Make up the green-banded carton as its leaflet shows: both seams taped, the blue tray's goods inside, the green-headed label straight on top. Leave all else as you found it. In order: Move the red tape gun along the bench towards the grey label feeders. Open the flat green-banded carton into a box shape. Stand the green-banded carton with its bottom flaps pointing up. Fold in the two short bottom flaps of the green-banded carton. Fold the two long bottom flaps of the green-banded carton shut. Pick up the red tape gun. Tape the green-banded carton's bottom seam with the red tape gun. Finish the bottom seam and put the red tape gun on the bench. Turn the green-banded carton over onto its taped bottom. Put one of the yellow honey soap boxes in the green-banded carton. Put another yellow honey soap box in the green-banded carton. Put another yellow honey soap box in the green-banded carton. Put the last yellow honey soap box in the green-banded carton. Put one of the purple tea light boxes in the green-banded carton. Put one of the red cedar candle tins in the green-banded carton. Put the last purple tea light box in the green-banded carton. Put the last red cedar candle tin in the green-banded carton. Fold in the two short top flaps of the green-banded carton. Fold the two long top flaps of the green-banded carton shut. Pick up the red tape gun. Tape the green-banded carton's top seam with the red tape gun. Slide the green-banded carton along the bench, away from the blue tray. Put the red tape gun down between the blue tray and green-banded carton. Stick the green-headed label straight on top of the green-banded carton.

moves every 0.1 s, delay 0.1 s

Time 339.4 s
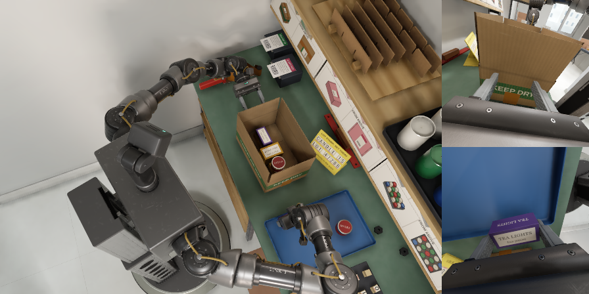C567 R558863336490597523408500461080e572773264 L530850446536524410407500463070e457813469

R500433537510501505500
R499433541511501505500
R498434543511501505500e496472509
R495441547508501504500
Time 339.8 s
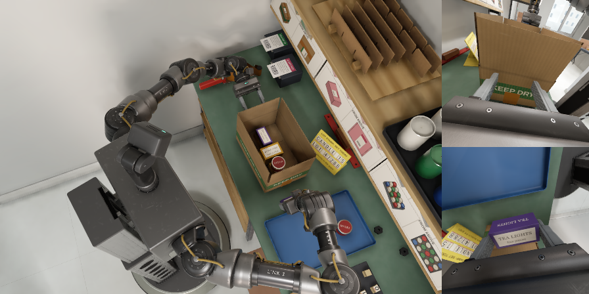C567 R558838351485592536408500462080e570762265 L530850446536524410407500463070e457813469

R492452551505501503500
R487467557501500501500
R483478562497500499500
R480485566495500497500
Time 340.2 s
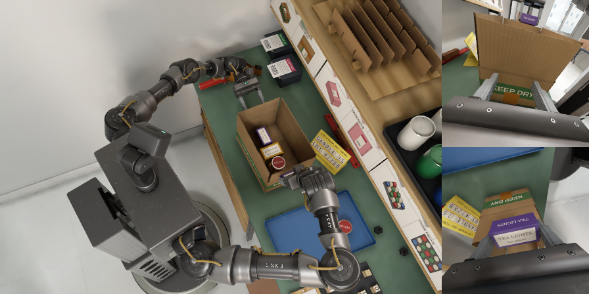C567 R556824368483590539407499462080e570754283 L530850446536524410407500463070e457813469

R479491565494501496500e483480580
R480503561493501496500e478486579
R482518555491500495500
R486537545491500495500
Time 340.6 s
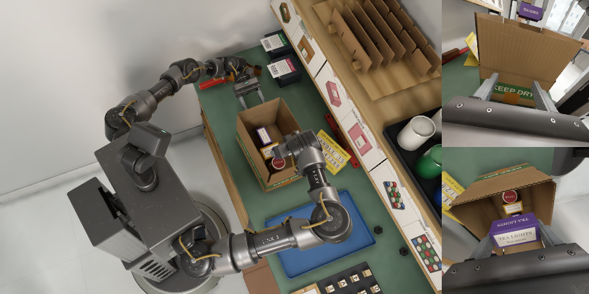C567 R549822392487594530407499463080e564748313 L530850446536524410407500463070e457813469

R488552537491500495500
R493563523493501496500
R496568513
R500567503498500499500
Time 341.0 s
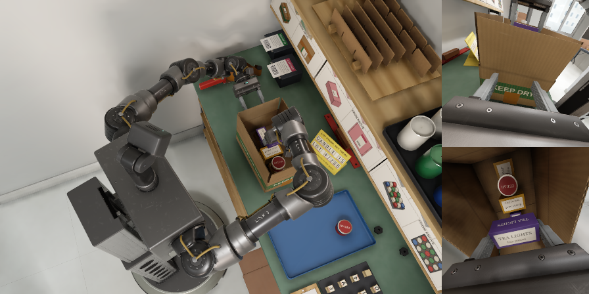C567 R545841406492598519407499463080e558759333 L530850446536524410407500463070e457813469

R501561499
R501547498
R500532499501500500517
R500516499
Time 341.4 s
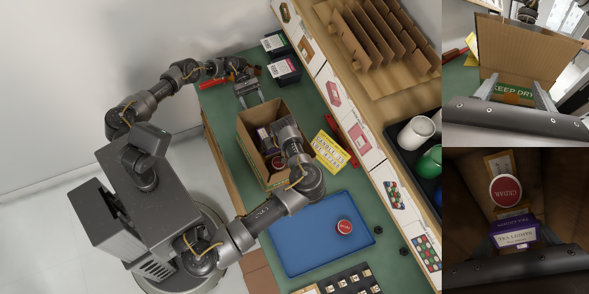C567 R545862406492598519407499463080e559772336 L530850446536524410407500463070e457813469

hold
hold
hold
hold
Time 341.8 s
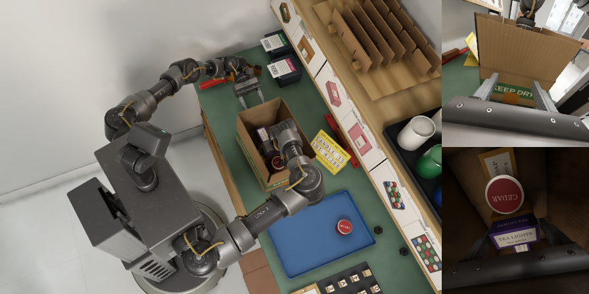C567 R545865406492598519407499463097e559773336 L530850446536524410407500463070e457813469

hold
hold
R501472500
R501443500
R501423498501500500500
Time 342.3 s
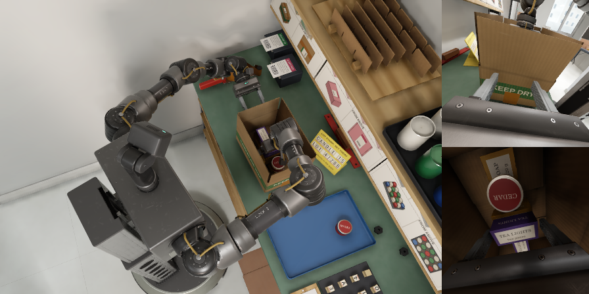C567 R546852406492598519407500463097e559767335 L530850446536524410407500463070e457813469

R501425491502500501500e500450480
R506432479505500502500
R512440466508500504500
R516455451510500505500
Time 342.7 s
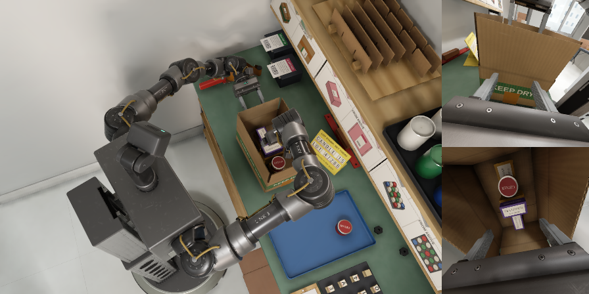C567 R547830400490596525407500463097e562751321 L530850446536523410407500463070e457813469

R519468441510500505500
R521485434509500505500
R523497431508500504478
R527508433506500503500e510517416
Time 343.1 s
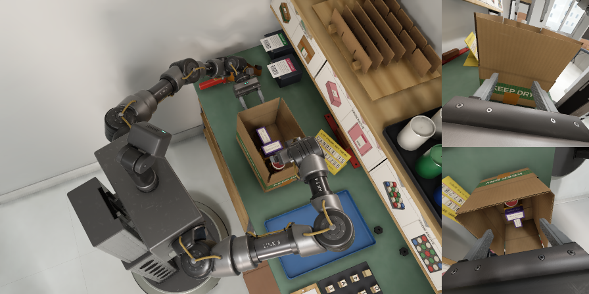C567 R555822373485591538407500463091e570751289 L530850446536524410407500463070e457813469

R532515437504500502500
R539522445500500501500
R545528452497500500500
R552535460495500499500
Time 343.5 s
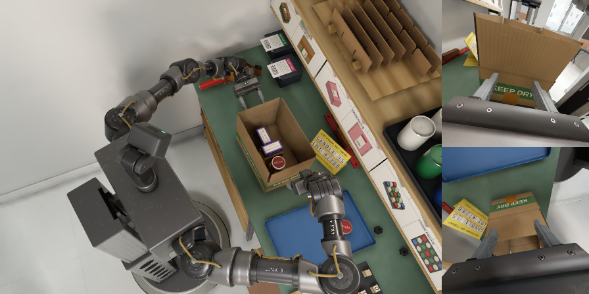C567 R569830352484591539407500463075e570758266 L530850446536524410407500463070e457813469

R556540464493500497500
R558543466492500496500e503512501
R559542467492500496500e504511509
R560543467492500496500e505512513
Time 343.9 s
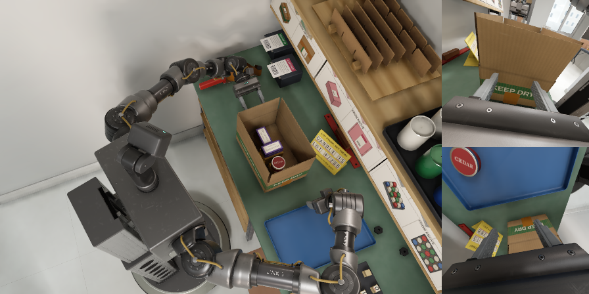C567 R588844340487594531407499463075e571764264 L530850446536524410407500462070e457813469

R559542467492500496500e505513518
R559543467492500496500
R556540469492500496500
R538527479
